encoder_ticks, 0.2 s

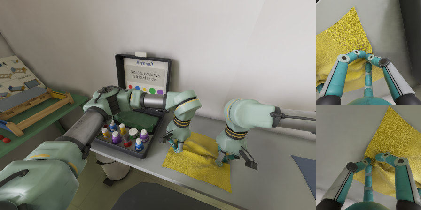R joints 100 30 -103 113 126 -102 26, 444 -130 17, 0 -9 -100, 5 99 -9, 13, tips 0 -1 147, 24 14 144, -13 7 148. L joints 85 22 -83 110 -138 126 134, 437 72 16, 0 9 -100, -2 100 9, 13, tips 0 -2 146, 13 -9 146, -23 -13 144. Torso joints 246. Base. Head 20 36. Camera 108 29 477, 76 28 -59, 34 -94 0
3190,2388,873,3329,3478,890,2339,13,0,-1,147,24,14,144,-13,7,148,3016,2300,1102,3297,479,3484,3567,13,0,-2,146,13,-9,146,-23,-13,144,246,0,0,2048,2276,2458

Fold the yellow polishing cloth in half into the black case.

3188,2387,872,3327,3479,891,2338,13,0,14,138,17,10,141,10,-6,134,3015,2300,1101,3296,479,3483,3566,7,0,-14,138,-5,3,136,-15,-8,141,246,0,0,2048,2275,2458
